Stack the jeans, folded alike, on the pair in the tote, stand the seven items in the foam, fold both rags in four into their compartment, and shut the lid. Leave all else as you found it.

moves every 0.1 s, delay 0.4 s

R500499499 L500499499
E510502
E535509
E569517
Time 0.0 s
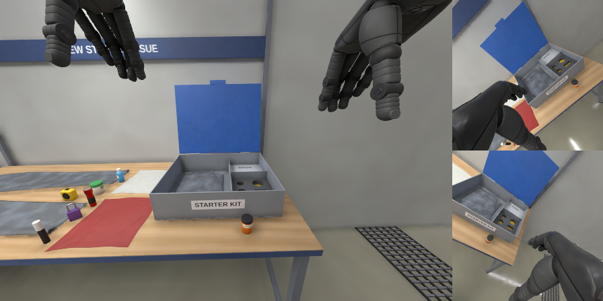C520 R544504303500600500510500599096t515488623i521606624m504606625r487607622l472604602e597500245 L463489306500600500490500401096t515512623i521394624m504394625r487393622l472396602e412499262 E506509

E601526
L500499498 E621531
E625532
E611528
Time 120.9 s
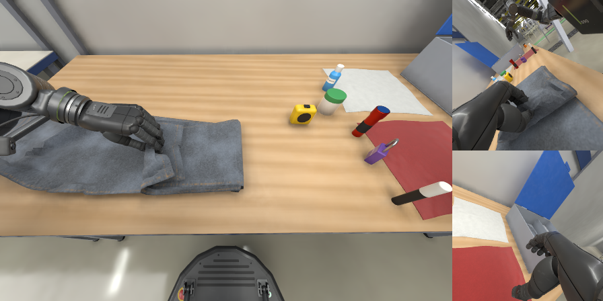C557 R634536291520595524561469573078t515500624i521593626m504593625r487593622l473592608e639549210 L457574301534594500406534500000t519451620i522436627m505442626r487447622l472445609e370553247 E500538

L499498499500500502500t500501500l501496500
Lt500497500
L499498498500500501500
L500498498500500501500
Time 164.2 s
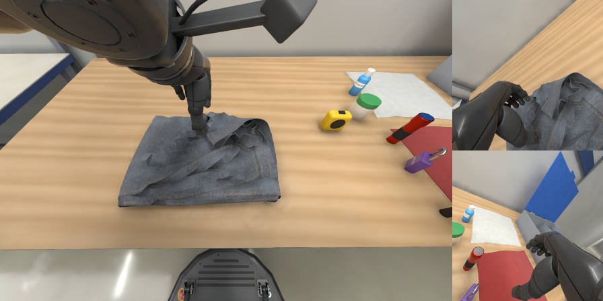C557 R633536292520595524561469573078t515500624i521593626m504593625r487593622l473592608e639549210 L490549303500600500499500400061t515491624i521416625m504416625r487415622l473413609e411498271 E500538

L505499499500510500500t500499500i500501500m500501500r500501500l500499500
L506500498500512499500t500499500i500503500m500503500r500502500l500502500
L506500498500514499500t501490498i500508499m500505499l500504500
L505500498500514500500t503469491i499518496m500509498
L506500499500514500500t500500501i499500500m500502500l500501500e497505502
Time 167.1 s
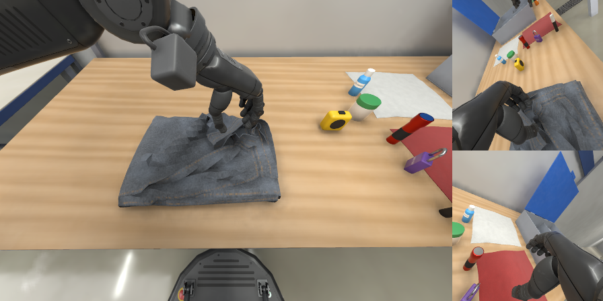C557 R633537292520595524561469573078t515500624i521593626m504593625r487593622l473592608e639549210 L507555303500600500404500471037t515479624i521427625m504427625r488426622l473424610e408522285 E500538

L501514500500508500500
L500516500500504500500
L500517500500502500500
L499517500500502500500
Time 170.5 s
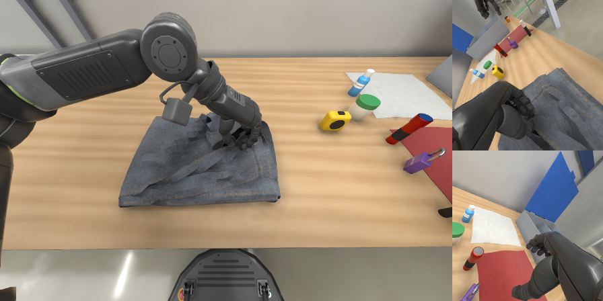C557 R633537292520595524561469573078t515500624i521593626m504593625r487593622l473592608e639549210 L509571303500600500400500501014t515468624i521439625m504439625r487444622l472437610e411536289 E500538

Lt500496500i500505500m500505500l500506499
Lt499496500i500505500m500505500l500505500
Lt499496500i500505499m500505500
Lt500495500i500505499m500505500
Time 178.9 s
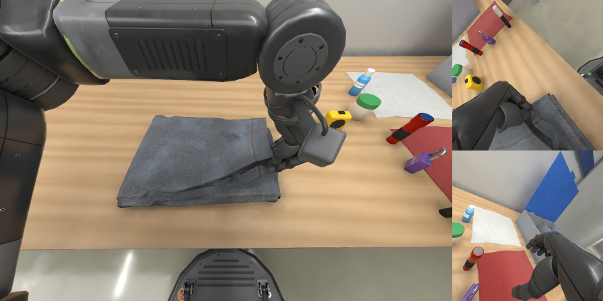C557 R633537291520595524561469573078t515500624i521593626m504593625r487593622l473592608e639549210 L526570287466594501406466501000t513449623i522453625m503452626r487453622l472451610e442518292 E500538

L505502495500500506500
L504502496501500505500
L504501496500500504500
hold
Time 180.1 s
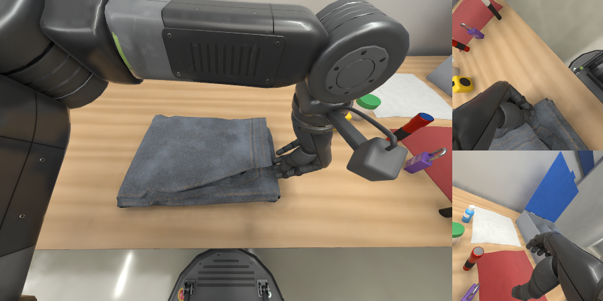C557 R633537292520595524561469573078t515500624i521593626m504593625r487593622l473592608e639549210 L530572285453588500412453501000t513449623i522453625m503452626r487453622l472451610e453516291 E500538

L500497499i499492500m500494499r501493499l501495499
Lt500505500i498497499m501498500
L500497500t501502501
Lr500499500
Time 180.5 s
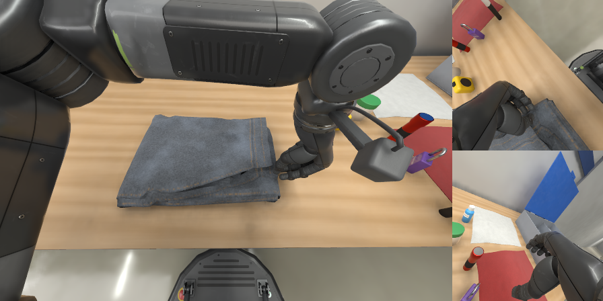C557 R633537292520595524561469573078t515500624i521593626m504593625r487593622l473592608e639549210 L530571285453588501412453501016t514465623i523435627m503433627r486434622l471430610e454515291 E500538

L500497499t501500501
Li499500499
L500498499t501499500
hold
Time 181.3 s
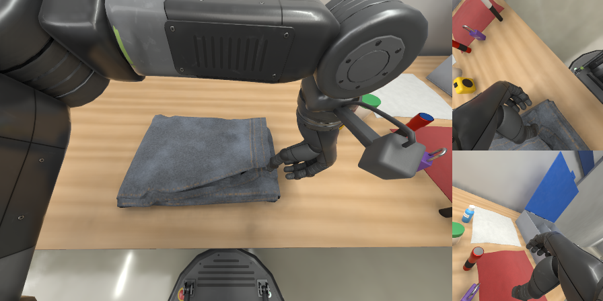C557 R633537292520595524561469573078t515500624i521593626m504593625r487593622l473592608e639549210 L531570285453588501412453501037t515479624i521428625m504428626r487427621l472425609e454515291 E500538

L504490501501500501500t500516500i500484501m500484500r500484500l500484499
L505488502500500502500t500518500i500483500m500483500r500483500l500484497
L506486503500500502500t500519500i500483500m500482500r500482500l500484495
L505486504500500502500t500515500m500486500r500486500l500489496
L505487504500500502500i500493500e513492494
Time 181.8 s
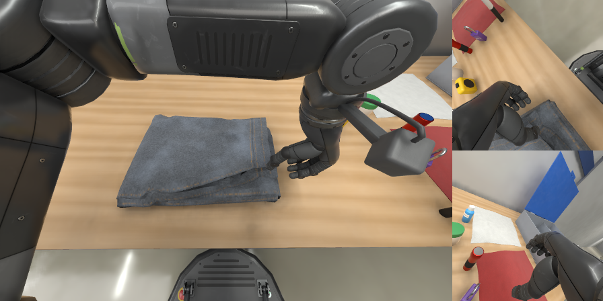C557 R633537292520595524561469573078t515500624i521593626m504593625r487593622l473592608e639549210 L532569285453588501412453501051t515486624i521420625m504420625r487419621l473418609e455515291 E500538

L504490505500500503500i500496500e514493494
L503493506500500503500i500498500e511498496
L502498507500500503500
L501499509501500503500
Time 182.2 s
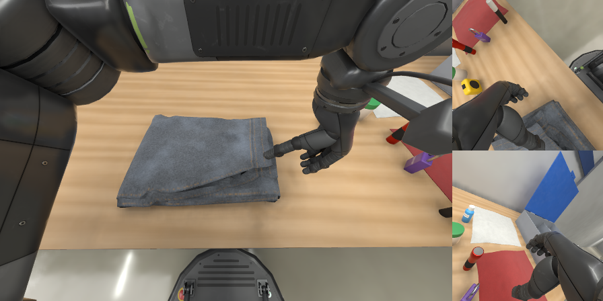C557 R633537292520595524561469573078t515500624i521593626m504593625r487593622l473592608e639549210 L534564287450587501413450501093t515507624i521400625m504399625r487399622l472399604e459513289 E500538

L500498509501500503500
L500500509500500503500
L500501510500500504500
L499502511500500504500
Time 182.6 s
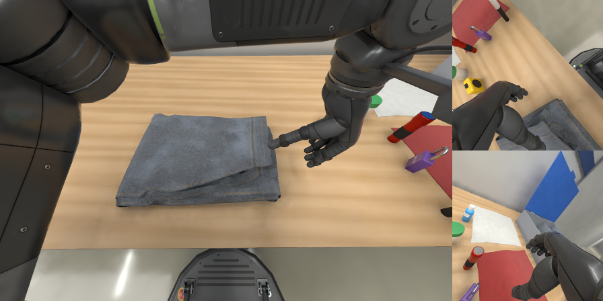C557 R633536291520595523561469573078t515500624i521593626m504593625r487593622l473592608e639548210 L535561289446584500416446501096t515509624i521398625m504398625r487397622l473400605e463511287 E500538

L499503512501500504500
L498505513501500503500
L498506513500500503500
L497506513500500503500
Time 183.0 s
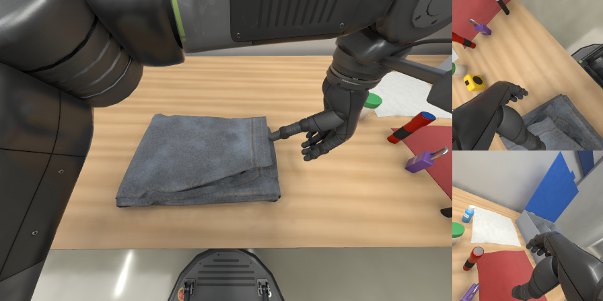C557 R633536291520595524561469573078t515500624i521593626m504593625r487593622l473592608e639548210 L536561294442581501419442501096t515509624i521398625m504398625r487397622l473400605e467512287 E500538

L497506511500500503500
L497505508
L497504505500500501500
hold
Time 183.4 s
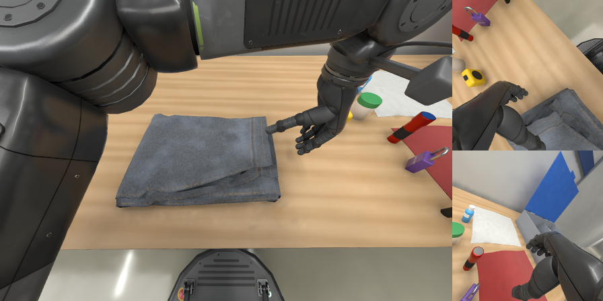C557 R633536291520595524561469573078t515500624i521593626m504593625r487593622l473592608e639548210 L535564300438579501421438501096t515509624i521398625m504398625r487397622l473400605e470514287 E500538

hold
hold
L498501499e503498499
L496504499
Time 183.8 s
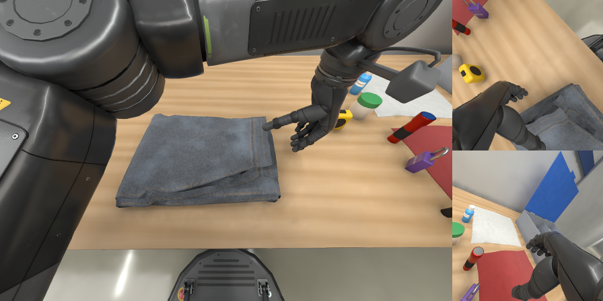C557 R633536291520595524561469573078t515500624i521593626m504593625r487593622l473592608e639548210 L534566303436577501423436501096t515509624i521398625m504398625r487397622l473400605e471516287 E500538

L493507499
L492509499
L492509500500500501500
L493508500e496508504
L494507499e495511505
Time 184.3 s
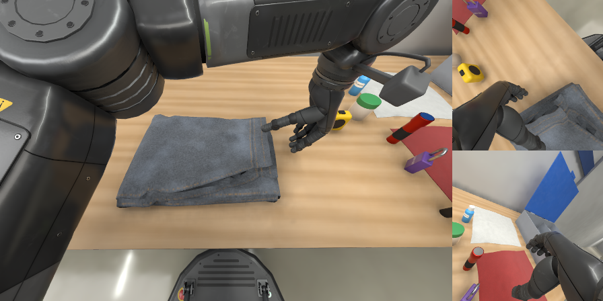C557 R633536291520595524561469573078t515500624i521593626m504593625r487593622l473592608e639548210 L534567303436577501423436501096t515509624i521398625m504398625r487397622l473400605e471516287 E500538

L495505499e497511505
L496502499
hold
hold
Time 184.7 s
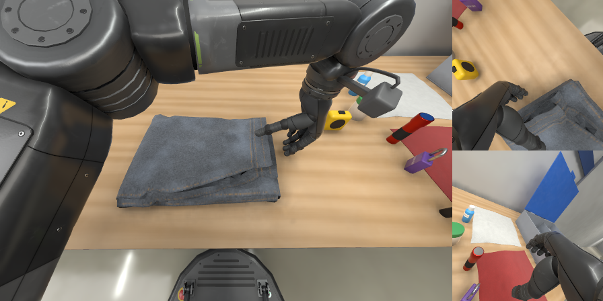C557 R633536291520595524561469573078t515500624i521593626m504593625r487593622l473592608e639548210 L531571303435576501424435501096t515509624i521398625m504398625r487397622l473400605e468518289 E500538

hold
hold
L499500499
L499502499
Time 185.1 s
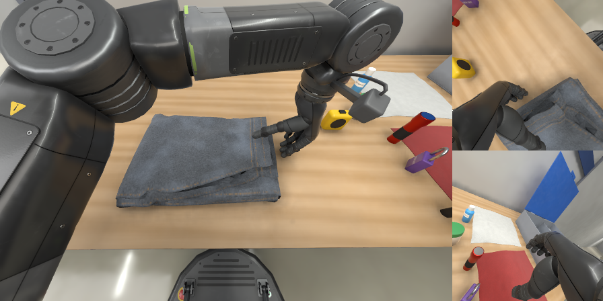C557 R633536291520595524561469573078t515500624i521593626m504593625r487593622l473592608e639548210 L530573303435576501424435501096t515509624i521398625m504398625r487397622l473400605e466521291 E500538

hold
L499502499
L498501498501501499500
L498502498
L499501499
L499502499
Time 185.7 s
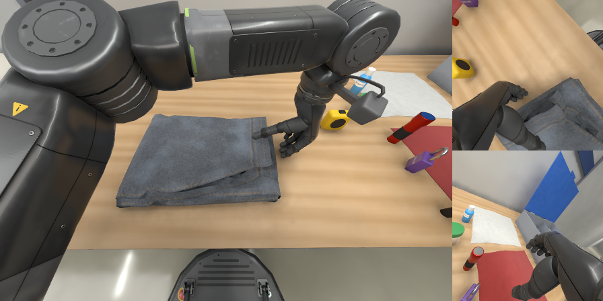C557 R633536291520595524561469573078t515500624i521593626m504593625r487593622l473592608e639548210 L530574303435576501424435501096t515509624i521398625m504398625r487397622l473400605e466521291 E500538

L499499499
hold
hold
Li500499500
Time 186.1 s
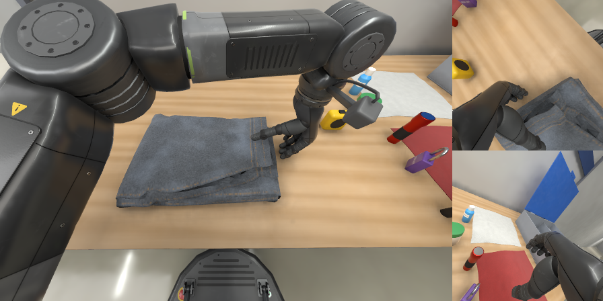C557 R633536291520595524561469573078t515500624i521593626m504593625r487593622l473592608e639548210 L530575303436577502423436501096t515509624i521398625m504398625r487397622l473400605e466521291 E500538

hold
Li500499500
hold
L498499499
L496499499
L494499499
L492499500
L490499500
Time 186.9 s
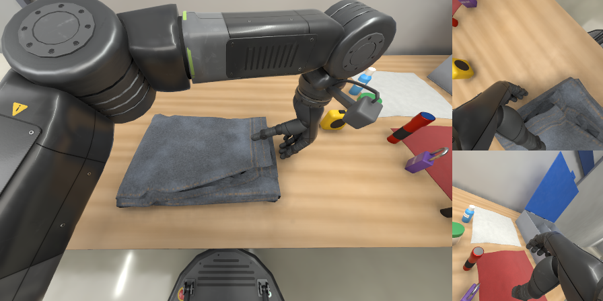C557 R633536291520595524561469573078t515500624i521593626m504593625r487593622l473592608e639548210 L530575303436577502423436501096t515509624i521398625m504398625r487397622l473400605e466521291 E500538

L489499500
L489499499
L489499499499499501500
L489499499
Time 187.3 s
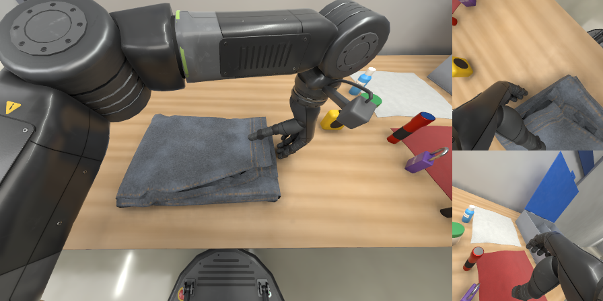C557 R633536291520595524561469573078t515500624i521593626m504593625r487593622l473592608e639548210 L527574303436577502423436501096t515509624i521397625m504398625r487397622l473400605e464521291 E500538

L489499499
L488499499
L488499499
L489499499i500501500
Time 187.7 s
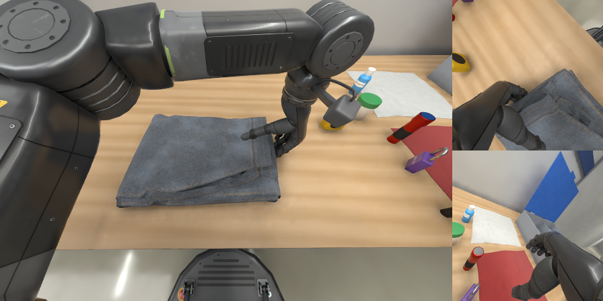C557 R633536291520595524561469573078t515500624i521593626m504593625r487593622l473592608e639548210 L523574303436577501423436501096t515509624i521397625m504398625r487397622l473400605e460521292 E500538

L489499499
L489500500
L490500500
L492499499
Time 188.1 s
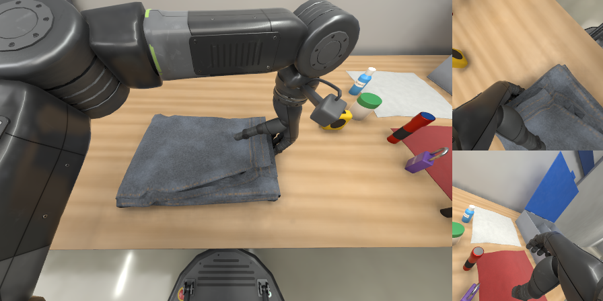C557 R633536291520595524561469573078t515500624i521593626m504593625r487593622l473592608e639548210 L519574303436577501423436501096t515509624i521397625m504397625r487397622l473400605e456521293 E500538

L494499499
Lr501501500l499498499
Li501502501
Ll499498499
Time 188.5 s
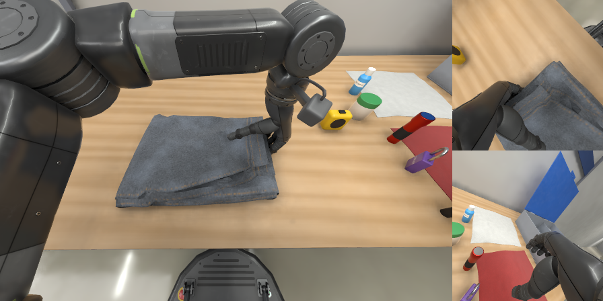C557 R633536291520595524561469573078t515500624i521593626m504593625r487593622l473592608e639548210 L516574303436577501423436501096t515509624i521397625m504397625r487397621l473400605e452521293 E500538

L498499499m501501500
hold
Lr499501501
hold
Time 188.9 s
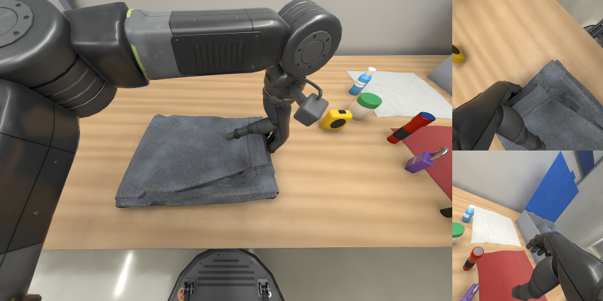C557 R633536291520595524561469573078t515500624i521593626m504593625r487593622l473592608e639548210 L515574303436577501423436501096t515509624i521397625m504397625r488397621l472399604e451521294 E500538

Lt500498500i499500500m499501500r499503501l500501500
Lt500497501r500505500l500504502
L498500499t500486502i500505501m500504500r500505500
Lt500499500i500502500m500502500r500501500l500499500
Lt500493501i500503501m500502500r500503500l500499500
Lt500506499i500498500r499500500l500498499
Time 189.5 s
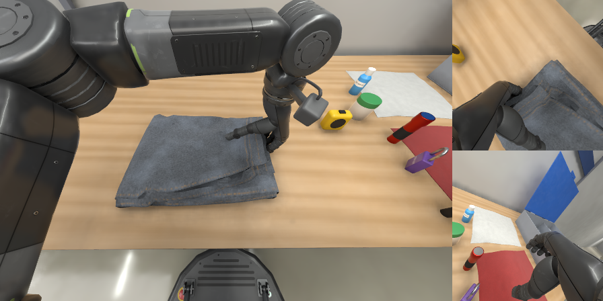C557 R633536291520595524561469573078t515500624i521593626m504593625r487593622l473592608e639548210 L515574303436576501424436501095t515508624i521398625m504398625r488398622l472399604e451521294 E500538

Lt500503499i500501500m500501500r500501500
L498499499t500502499i500501500r500504500l500502501
Lt500485502i500507502m500505501
Lt500499500i501497499m500502500r500502500l500501500
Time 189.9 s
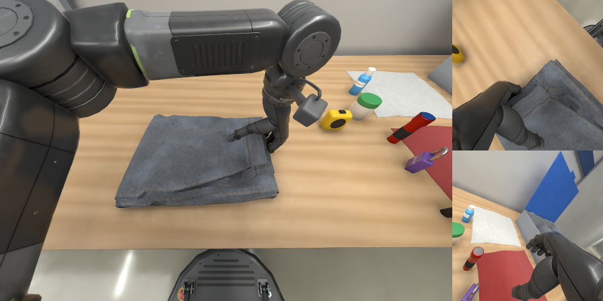C557 R633536291520595524561469573078t515500624i521593626m504593625r487593622l473592608e639548210 L515574303436576501424436501087t515501625i521399626m504400625r488401622l472401605e451522294 E500538

Li501498498
Lr500499500
Li500498499
hold
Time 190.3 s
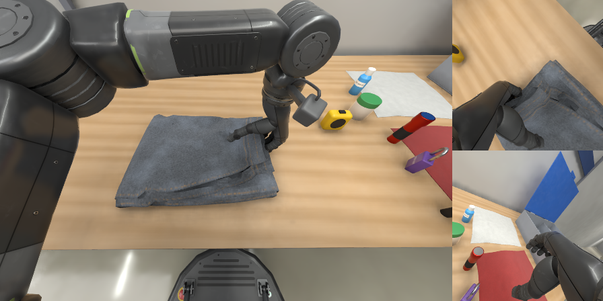C557 R633536291520595524561469573078t515500624i521593626m504593625r487593622l473592608e639548210 L515574303436576501424436501079t515497626i520404627m504403626r488403621l472403606e451522294 E500538

Li500497498
Lt500490501i500498499m500503500r500503500l499499500
Lt500501500i501493498m500501500r499500500l499497499
Li501497498
Lt500504499i501498498r500501500l500499499
Li500502500m500501500r500503500l500501501e502497499
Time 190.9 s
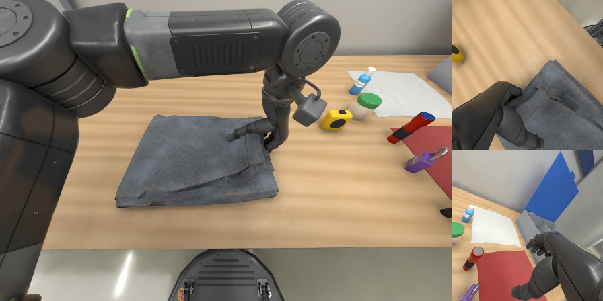C557 R633536291520595524561469573078t515500624i521593626m504593625r487593622l473592608e639548210 L515574303435576501424435501085t515503625i521404627m504403625r488402621l473405607e451522294 E500538

L498499499t501484501i500503501m500505500
Lt500499500i500500499m500502500
Li500502499
Li500501499
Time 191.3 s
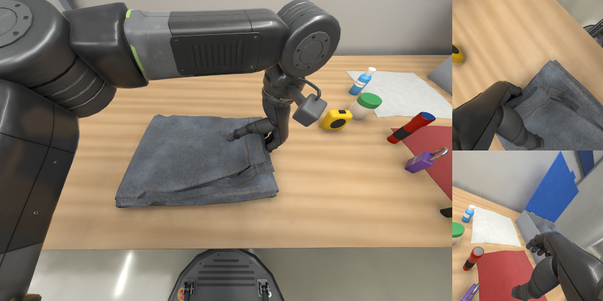C557 R633536291520595524561469573078t515500624i521593626m504593625r487593622l473592608e639548210 L515574303435576501424435501085t515503625i521402627m504403625r487402621l472403606e451522294 E500538

Lt500500499i500499500m500501500r500502500l500502501
Lt501483500i500507501m500506500r500505500l500504502
Lt500498500i500504500m500503500r500503500l500499500
L498499499l500502501
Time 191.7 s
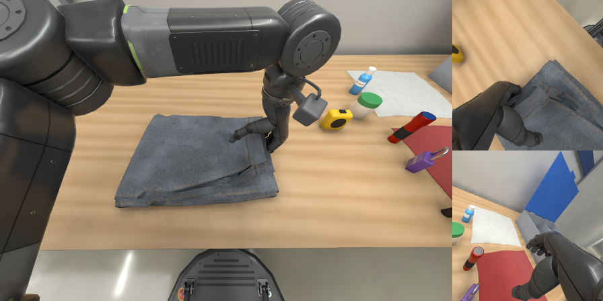C557 R633536291520595524561469573078t515500624i521593626m504593625r487593622l473592608e639548210 L514574303435576501424435501076t515496625i521403626m504406625r487404621l472404606e451520293 E500538

Lt500499500i500499500m500501500r500502500l500502501
Lt501487499i500503501m500504500r500505500l500505502
Lt500500499i500503500m500502500r500503500l500503501
hold
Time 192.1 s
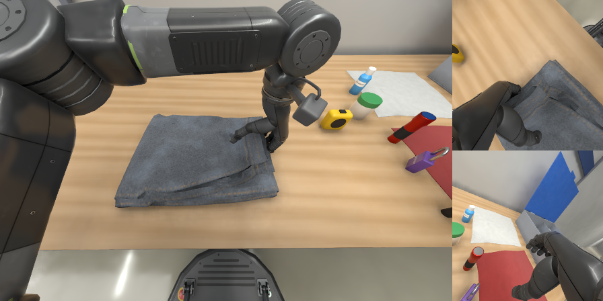C557 R633536291520595524561469573078t515500624i521593626m504593625r487593622l473592608e639548210 L514574303435576501424435501067t515490625i521407626m504409625r487407621l472406607e451520293 E500538

Lt499507500m500501500r500502501l500501500
L498499499t500501500i500503500m500503500r500504501l500501500
Li500504500
Li500504500r500502500
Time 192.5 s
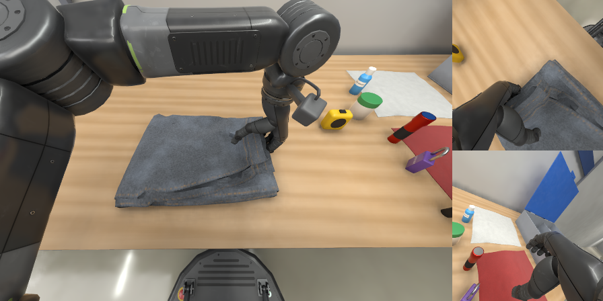C557 R633536291520595524561469573078t515500624i521593626m504593625r487593622l473592608e639548210 L514574303435576501424435501064t516487625i521407626m504411625r488409621l472408608e450520293 E500538

Lt500495500i500501500r500504500l499501499
Lt500499500r500500499l499500499
L498499499t500498500i501505500m500503500r500503500l499499499
Li501504500
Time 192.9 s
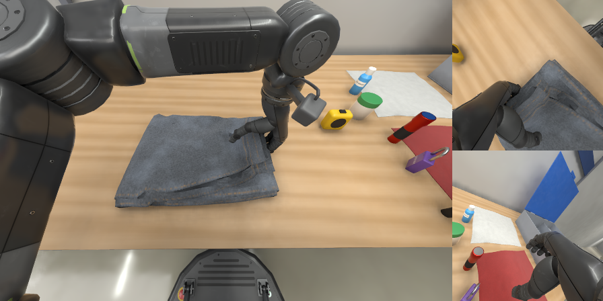C557 R633536291520595524561469573078t515500624i521593626m504593625r487593622l473592608e639548210 L514574303435576501424435501067t515493624i520410626m504413625r488412622l474414610e450520293 E500538

Li500504500l499497498
Lt501486499i500506500m500503500r500505500l499500498
Lt500499500i500501500m500501500r500501500l499499499
Lt500499500r500504500l499499499
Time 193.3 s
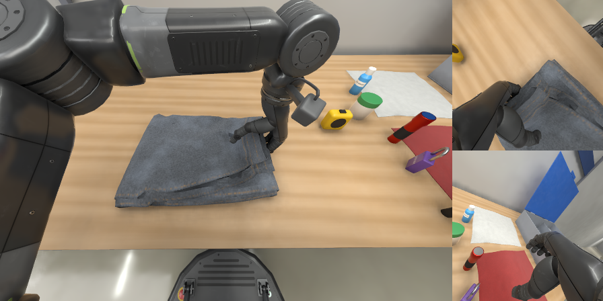C557 R633536291520595524561469573078t515500624i521593626m504593625r487593622l473592608e639548210 L514574303435576501424435501064t515491624i521411625m504414625r488413621l474417611e450520293 E500538

L498499499t499501500i500501500m500501500r500501500l499498499
Li500505500m500505500r500505500l499503500
L498500499t500498500i500505500
Li500505500
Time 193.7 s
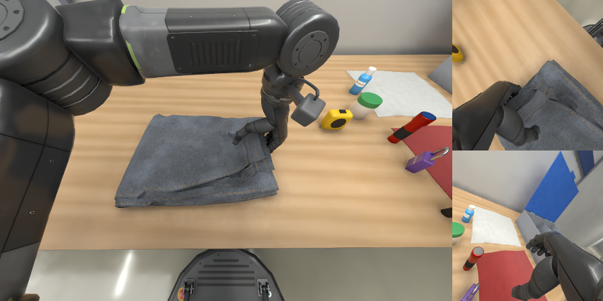C557 R633536291520595524561469573078t515500624i521593626m504593625r487593622l473592608e639548210 L514574303435576501424435501054t515485624i521416625m504417625r488416622l473416610e450520293 E500538

Lt500495500i500502500m500501500r500505500l500504500
Lt500501500i500501500r500501500l500501500
Lt500497500i500503500m500501500r500503500l500503500
Lt501484497i500510499m500506499r500505500l500504500
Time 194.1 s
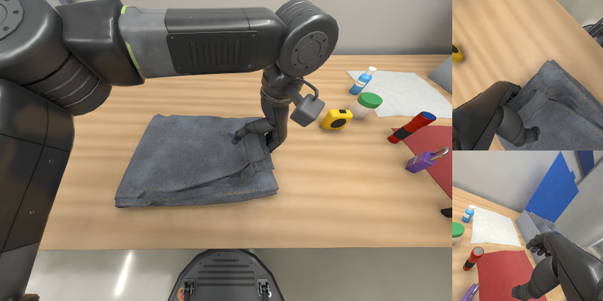C557 R633536291520595524561469573078t515500624i521593626m504593625r487593622l473592608e639548210 L514574303435576501424435501050t515485624i521418625m504421625r488420622l472418610e450520293 E500538

L498499499t500499500i500503500m500503500r500503500l500502500
Lt501493499i500505499m500503499r500505500l500504500
Lt500508501i500499500m500500501r500500499l500499500
Lt500503501i500501500r500502499l500500499
Lt500502501r500504500l500504500
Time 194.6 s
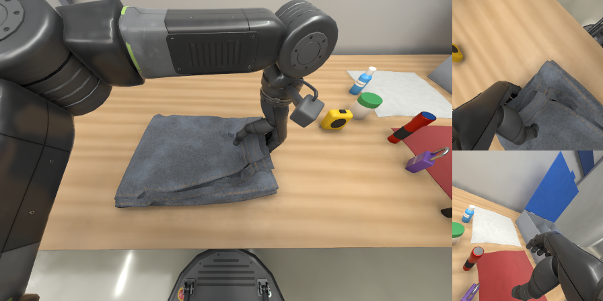C557 R633536291520595524561469573078t515500624i521593626m504593625r487593622l473592608e639548210 L514575303435576501424435501037t515475623i521424625m504424625r488424622l473422609e450521293 E500538

L498499499t501486498i500508499m500503499
Lt500501500i500501500m500501499r500501500l500501500
Lt500499500i500501500m500502500r500501500l500501500
Lt500492498i500505499m500504499r500504500l500504500
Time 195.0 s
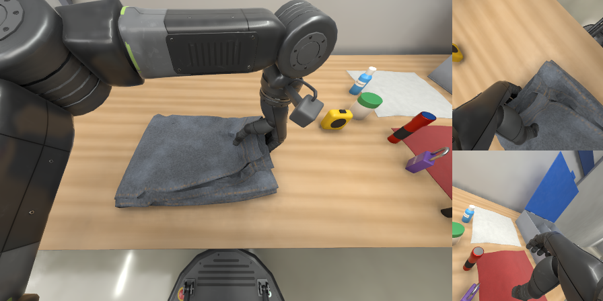C557 R633536291520595524561469573078t515500624i521593626m504593625r487593622l473592608e639548210 L514575303435576501424435501041t515480624i521424625m504424626r488425621l473422609e450521293 E500538

Lt502476493i500514497m500508498
L498500499t504464485i500521495m500511497
Lt505464481i499523493m500513497r500504500l499503500
L498500499t504472485i499520494r500504500l499504500
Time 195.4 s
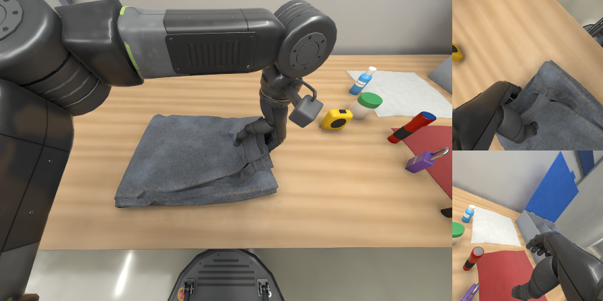C557 R633536291520595524561469573078t515500624i521593626m504593625r487593622l473592608e639548210 L513575303435576501424435501036t515476624i521425625m504426625r488427622l473425609e450521293 E500538

Lt504476488i499519494r500505499l500505500
Lt504474486i500521493m501512496r500506499l500505500
L498500499t504474487l500504500
Lt505468481i499525491m501514495r500505500l500503500
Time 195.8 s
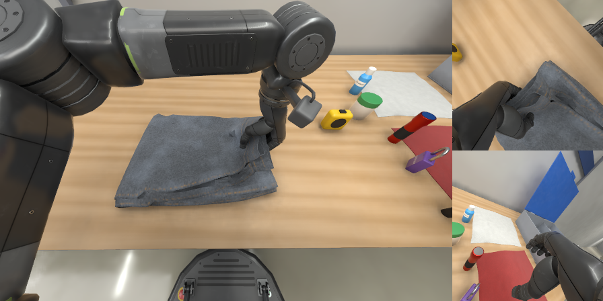C557 R633536291520595524561469573078t515500624i521593626m504593625r487593622l473592608e639548210 L513575303435576501424435501011t516458619i521433624m504433624r488431622l473430609e449521293 E500538

L498500499t505467480i499526491
L498500499m500514495l500502500
L498501499t505467480i500527490m500514495r500504499l500502500
Lt505466478i498528489m500515494l500503500
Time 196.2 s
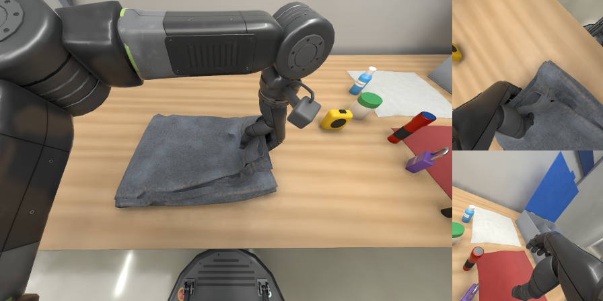C557 R633536291520595524561469573078t515500624i521593626m504593625r487593622l473592608e639548210 L513575303435576501424435501010t516459620i521433624m504434624r487435622l472435609e449521293 E500538

L498501499t505465478m501516494r500504499
Li498528489r500504499
L497501499
Ll500501500
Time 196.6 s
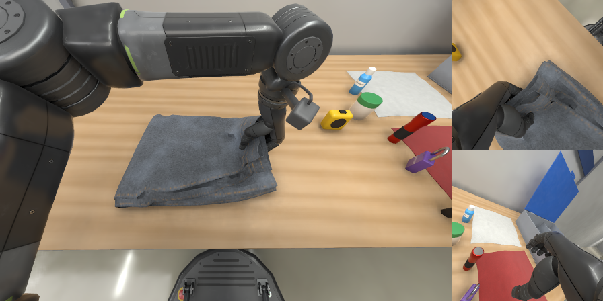C557 R633536291520595524561469573078t515500624i521593626m504593625r487593622l473592608e639548210 L513576303435576501424435501009t517458621i523433625m504435625r487436622l473436609e449521293 E500538

hold
hold
Li504528489
Lr501503500
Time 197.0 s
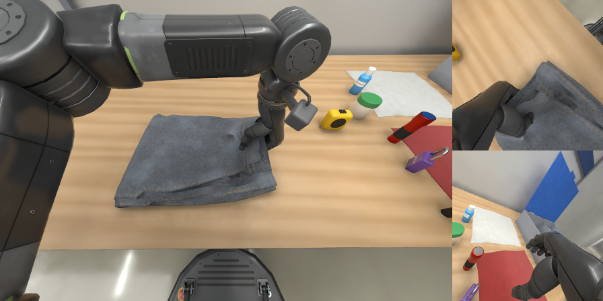C557 R633536291520595524561469573078t515500624i521593626m504593625r487593622l473592608e639548210 L513576303435576501424435501008t516457621i516433625m504436625r487438622l473438609e449521294 E500538

Li500529489l500501500
Lt501463477i491526490m500516494
L499499499i492527489r500503499l499501500
Li499530488m500515494r500503499l499502500
Lt501463476i496531487m500516493l499502500
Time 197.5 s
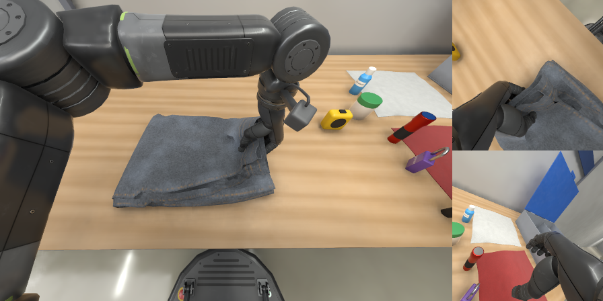C557 R633536291520595524561469573078t515500624i521593626m504593625r487593622l473592608e639548210 L513576303435576501424435501008t522459621i530436625m505436625r487439622l474439609e449521294 E500538

Lr500503499
hold
Ll499501500
L498496499500500499500r500503500
